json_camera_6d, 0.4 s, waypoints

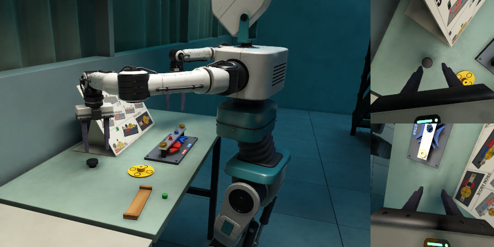R -50 -81 1573, -4 95 31, -99 -7 10, 60. L -334 91 1175, -3 95 31, 89 -12 43, 63. Base. Camera 541, 3 -95 -31
{"right": {"position": [-0.050, -0.081, 1.573], "rotation": [-0.122, 0.301, -0.946, -0.992, -0.074, 0.104], "gripper": 0.060}, "left": {"position": [-0.334, 0.091, 1.175], "rotation": [-0.448, -0.289, 0.846, 0.894, -0.116, 0.434], "gripper": 0.063}, "base": [0.000, 0.000, 0.000]}

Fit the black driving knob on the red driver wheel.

{"right": {"position": [-0.050, -0.081, 1.573], "rotation": [-0.122, 0.303, -0.945, -0.992, -0.073, 0.104], "gripper": 0.060}, "left": {"position": [-0.353, 0.106, 1.173], "rotation": [-0.494, -0.286, 0.821, 0.869, -0.120, 0.481], "gripper": 0.066}, "base": [0.000, 0.000, 0.000]}
